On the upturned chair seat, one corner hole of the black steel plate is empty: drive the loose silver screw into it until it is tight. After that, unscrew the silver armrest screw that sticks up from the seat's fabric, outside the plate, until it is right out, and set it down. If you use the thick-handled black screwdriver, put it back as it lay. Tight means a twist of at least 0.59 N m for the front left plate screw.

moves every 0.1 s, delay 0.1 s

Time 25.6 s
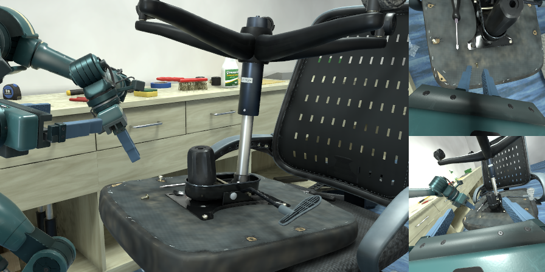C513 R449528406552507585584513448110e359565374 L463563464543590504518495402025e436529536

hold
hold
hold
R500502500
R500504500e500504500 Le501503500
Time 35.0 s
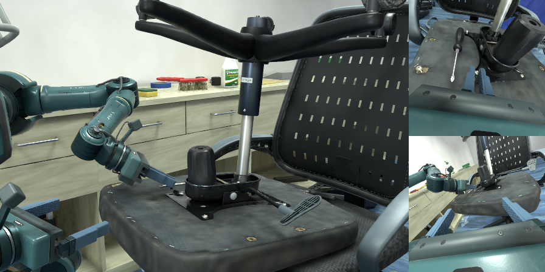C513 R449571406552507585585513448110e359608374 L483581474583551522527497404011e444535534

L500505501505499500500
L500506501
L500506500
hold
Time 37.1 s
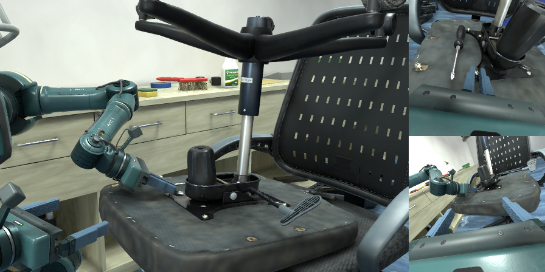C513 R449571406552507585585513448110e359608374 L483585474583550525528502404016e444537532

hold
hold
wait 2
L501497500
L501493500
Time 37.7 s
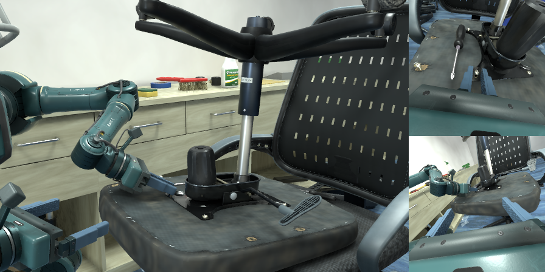C513 R449571406552507585585513448110e359608374 L483585474583550525528502404019e444537532

L500489501e499489501
Re500500500 L499487501e499489502
L498484503499499502500
L498482506498498504500
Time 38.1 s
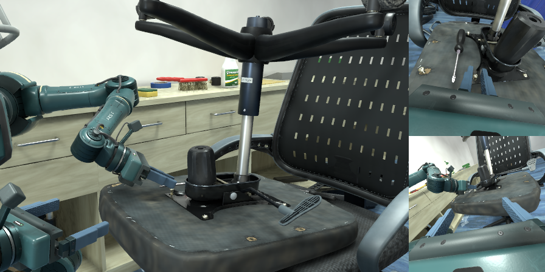C513 R449570406552507585585513448110e359608374 L483580474583550525528502404019e444534532

L500491512496497508500
L502500518495495511511
L503507521494494513500
L503509519493495513500
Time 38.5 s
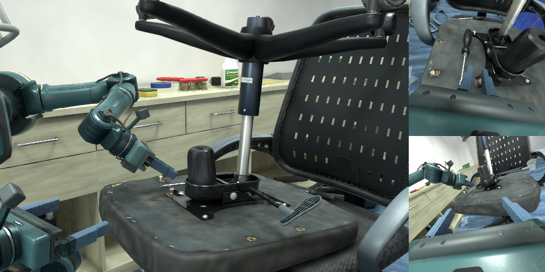C513 R449571406552507585585513448110e359608374 L483578480574562526533500406025e443532538

L503509518494495512500
L502508516495496510500
L501506512496497508500
L501504508497498505500
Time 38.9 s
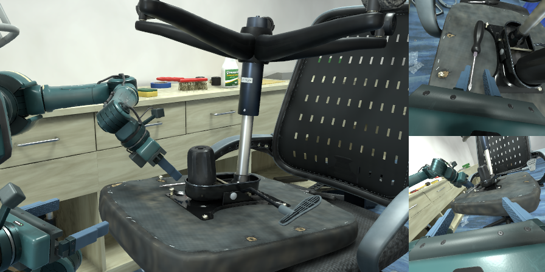C513 R449571406552507585585513448110e359608374 L484581487561575525539498408030e441534547

L501502504499498503500
L500501502500499501500
hold
hold
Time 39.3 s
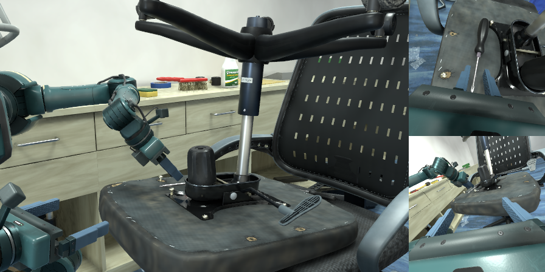C513 R449571406552507585585513448110e359608374 L484582488558577525541498409030e440535549

hold
L502503500
L504506501
L506509503501500500500
L508511504
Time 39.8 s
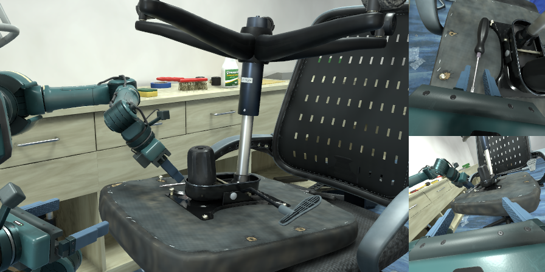C513 R449571406552507585585513448110e359608374 L485583489558577525541499409030e441535549

L508511504
L507510503
L505507502
L503505502
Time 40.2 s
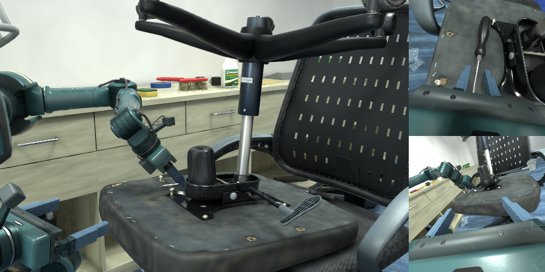C513 R449571406552507585585513448110e359608374 L489588490558577526541499409030e441538549

L502502501
hold
L500500500
L500500500500500500470
hold
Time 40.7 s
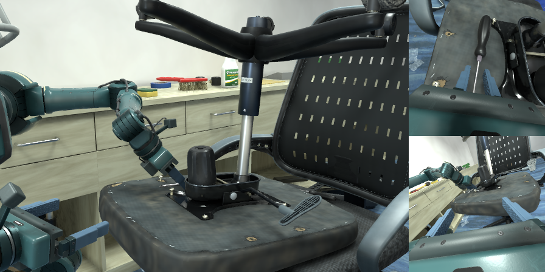C513 R449571406552507585585513448110e359608374 L489589490558577526541499409030e440538549

hold
hold
hold
hold
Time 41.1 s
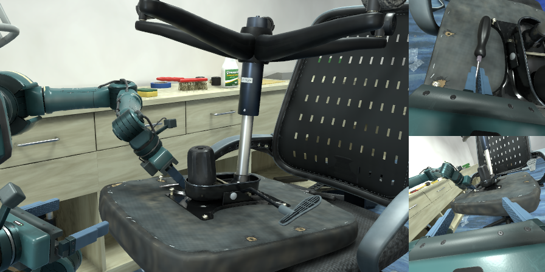C513 R449571406552507585585513448110e359608374 L489589490558577526541499409005e440538549

hold
hold
L499488500
R500499501500500501460 L497474499
R503496505503500504460 L492458496500500499500
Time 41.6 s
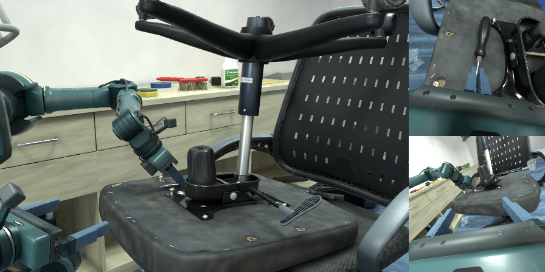C513 R449571406552507585584513448110e359608374 L489587490558577526541499409005e440537549

R506493510506501508460 L485452492500501499500
R510488515509502512460 L475454485501503498500e499471492
R512485519511502516460 L466461479501504498500e497461488
R513484521512501518500 L460469475501504498500e495455482
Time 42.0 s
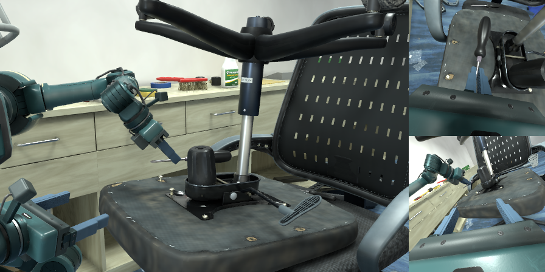C513 R452568410552506585582526449081e361607374 L483569487559577524539499408005e440528548

R513484521513501518500 L458473474500505498500e491452479
R513484521513502517500 L461475473500509497500e487454481
R513484521513502517500 L466476473500513496500e486462485
R514484521513502518500 L478482477500518495500e490477495
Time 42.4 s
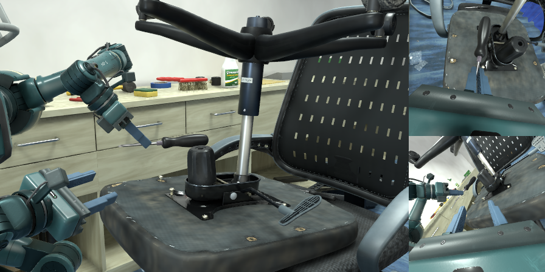C513 R457561419552503585571554455050e369606373 L466557477564574519531498405005e436509541

R514484521512502518500 L490488482500521494500
R513484522512502518500 L500492486499522494500
R513485520513502517500 L505494488499522494500e500511520
R513484520513502517500 L508496490500522494500e500515523
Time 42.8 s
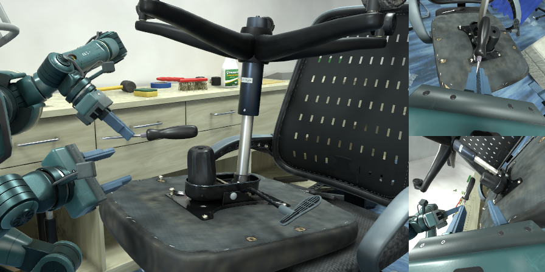C513 R463554428553502585552578465050e378604373 L460551468573569500503497400005e433503542

R513485521512502518500 L509497491500522494500
R512485519511502516500 L509497491500522494500
R510488516510501514500 L509497492499521494500
R508491512508501511500 L508498493499520495500
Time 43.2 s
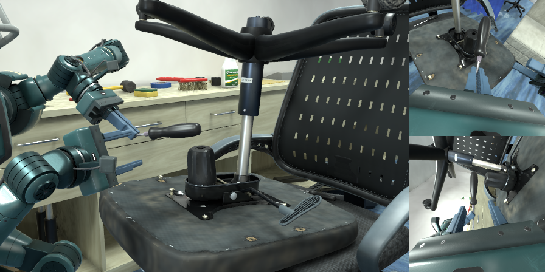C513 R468548436555501583531593479050e387602375 L464550464574563476471498404005e433509552

R506493509506501508500 L506498494499517496500
L504498495500513496500
R501499501 L504498496500509497500
hold
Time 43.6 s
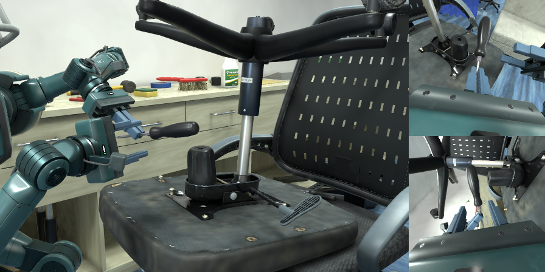C513 R471545440556500583519597487050e392601378 L466549461569558457448500415005e431514560

hold
R500500500 L499500500499500499500
hold
hold
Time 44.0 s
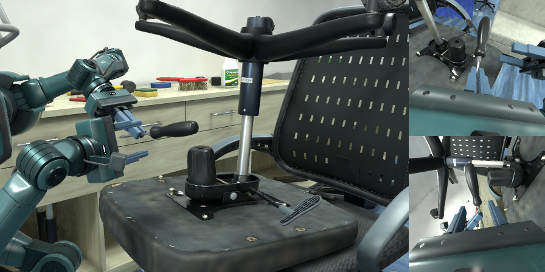C513 R471545440556500583519597487050e392601378 L467549461568557454444500417005e431514561

L501500500500500500500
hold
hold
R503500505
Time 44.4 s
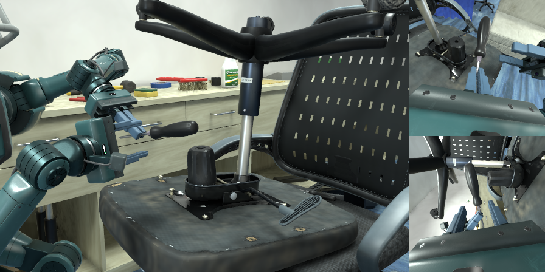C513 R471545440556500583519597487050e392601378 L467549461568557454444500417005e431515561

R506500510
R510500516
R513499519e514499516
R514500521
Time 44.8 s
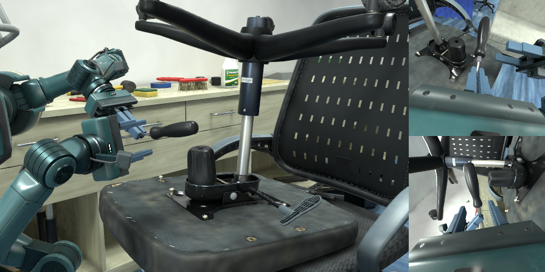C513 R473545444556500583519597487050e394601380 L467549461568557454444500417005e431515561

R513499521500500500490
R512500519
R511499517
R508500513
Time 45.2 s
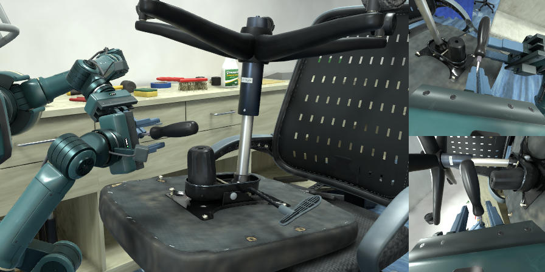C513 R479545452556500583519597487040e400600387 L467549461568557454444500417005e431515561

R505500508
R503500504
hold
hold
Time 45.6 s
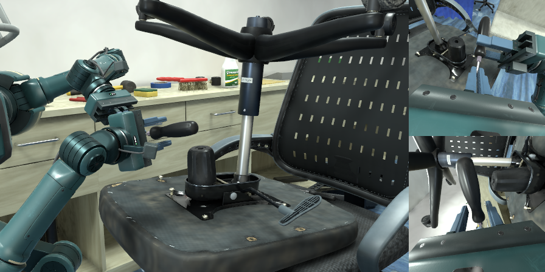C513 R481545456556500583519597487040e403599389 L467549461568557454444500417005e431515561

R500500500500500500460
hold
hold
hold
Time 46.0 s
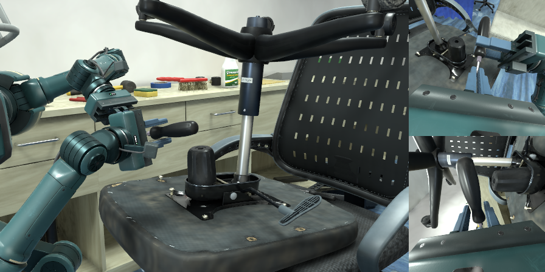C513 R481544457556500583519597487027e403599389 L467549461568557454444500417005e431515561

hold
hold
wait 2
L500500500500500500525
hold
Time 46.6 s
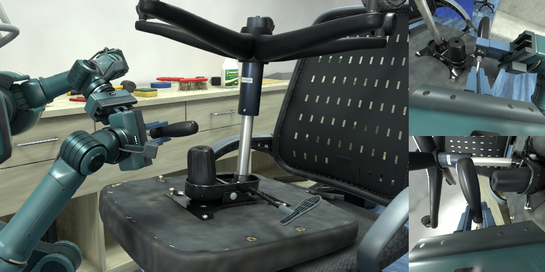C513 R481544457556500583519597487022e403599390 L467549461568557454444500417007e431515561

hold
hold
hold
hold
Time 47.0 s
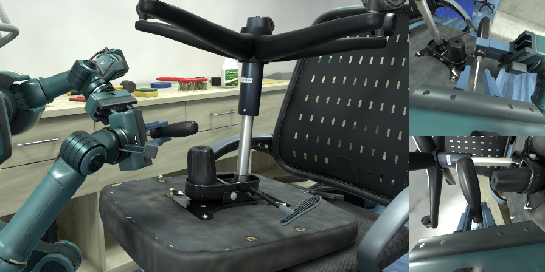C513 R481544457556500583519597487022e403599389 L467549461568557454444500417030e431515561

L501494499500500500526
L504482497
R500500500494500491500 L507473495
R500500500482500474500 L508471495
R500500499474500461500 L506477496499499501500
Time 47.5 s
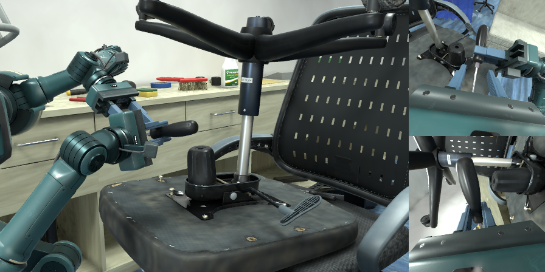C513 R481545457556500583523596484022e403599389 L468543460568557454444500417052e430512560

R499499500471499457500 L503488498497497503500
R500500500470499456500 L501497499494495504500
R500500500470500456500 L500500500491493505500
R500500500470500455500 L500500500489492507500
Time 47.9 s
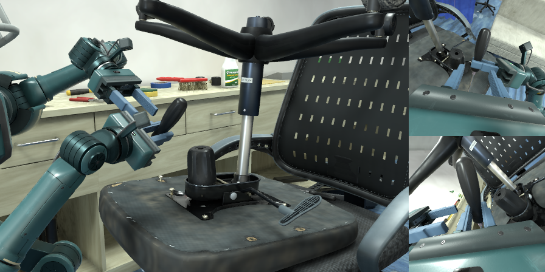C513 R481544457556500583570555453022e403595381 L470537459568558454448495415056e430510559

R500499500470500456500 L500500500489491507500
R500499500470500456500e501490487 L500500500490491507500
R500500500470499456500 L500500500490491507500
R500500500471499456500 L500500500490491507500
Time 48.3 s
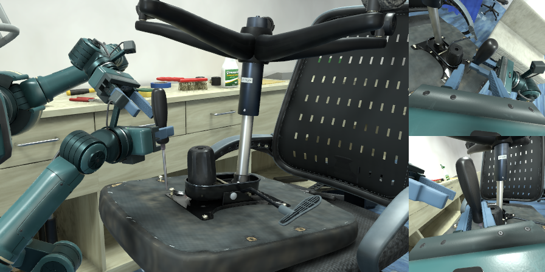C513 R481544457556500583581480445022e403591374 L470537459568557454460477411056e431511559

R500500499471500456500 L500500500491492506500
R500500500477500465500 L500500500493494505500
R500499500488500482500 L500500500495496503500
L500500500497498502500
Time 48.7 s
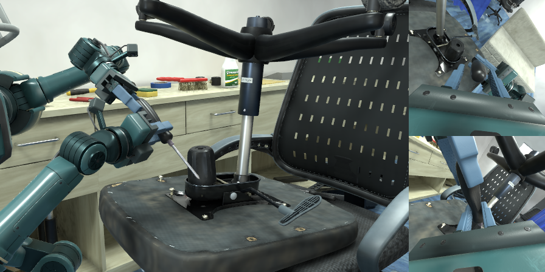C513 R481544457556500583551421466022e403587369 L470537459568558454473462412056e432513559

L500500500498499501500
hold
R500500500500500500500
hold
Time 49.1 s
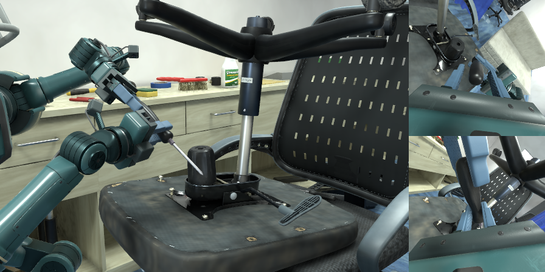C513 R481544456556500583547418468022e403586369 L470537459568557454475459412056e432513559

hold
L502503498500500500490e500498499
L504507497
L506510495
L508511493
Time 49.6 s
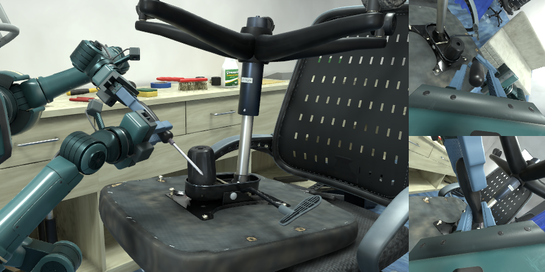C513 R481545456556500583547418468022e403586369 L471539458568557454475459412046e432514558

L509510492
L509508494
L507506496
L505504497
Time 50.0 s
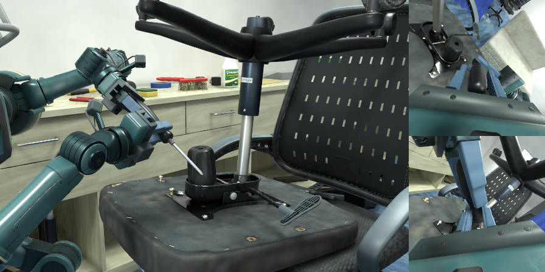C513 R481545456556500583547418468022e403586369 L475543455568557454475459412046e434515556

hold
hold
hold
L500500500500500500460
L500500500500500500460
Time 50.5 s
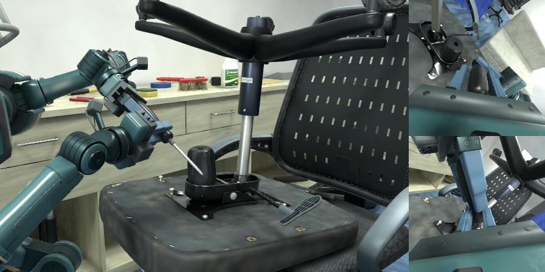C513 R481545456556500583547418468022e403586369 L476543455568557454475459412044e435516555

L500500500500500500460
L500500500500500500465
hold
hold
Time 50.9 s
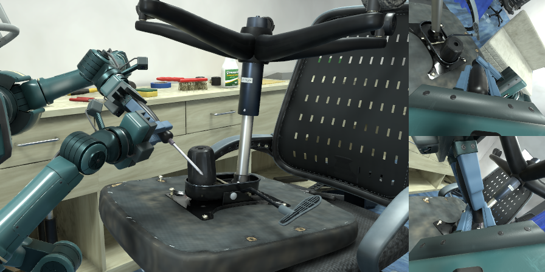C513 R481545456556500583547418468022e403586369 L476543455568557454475459412030e435516555

hold
hold
R500500500500500500523
hold
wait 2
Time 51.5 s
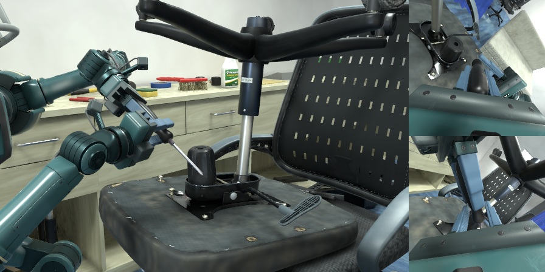C513 R481545456556500583547418468041e403586369 L476543455568557454475459412030e435516555

hold
hold
R495500493
R485500479
R478499468
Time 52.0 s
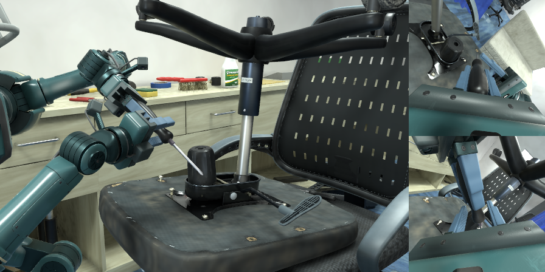C513 R480545454556500583548418468045e400586365 L476543455568557454475459412030e435516555

R477499466
R480504468503500506540 L499499500496496504500
R487512473510500515540 L497499501490489511500
R491521472517501526540 L496499502484480518500
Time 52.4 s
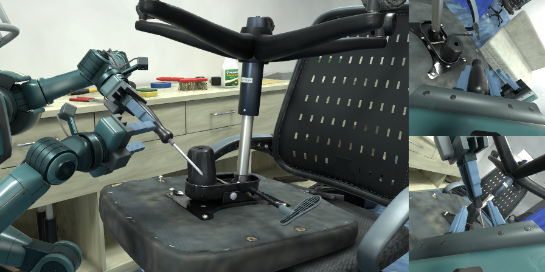C513 R471546441556501583552422465050e387585355 L475543455567558454481454413030e435517555

R491528466522501536540 L494500503479472524500
R489533460525502541540 L492499502476467527500
R489534460527503542537 L492498503475465527500e504500488
R489534460527503542500 L493498503476463526500e503497489
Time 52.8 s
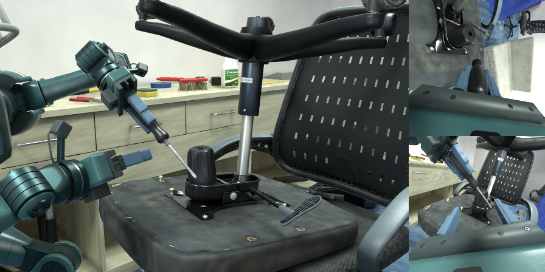C513 R467558426557503582579472446086e371584349 L473543456562568462534432435030e437518551

R489535459527503542500 L492498503477462525500e503497488
R489536459527504542500 L492498503478460524500e503497487
R490536460527504542500 L492498503479459523500e503497487
R494539468528504542500 L492498503480458522500e503498487
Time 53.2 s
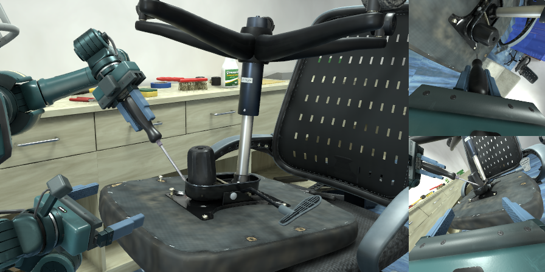C513 R463570411558506581575535443110e360582346 L470542457556577469576438482030e438517547

R502544483528505541500 L492498503482457520500e502496488
R510543500529505542500 L492498504483456519500
R515536514529505541500 L492496503483455518500
R515526519525504535500 L492497503484454516500
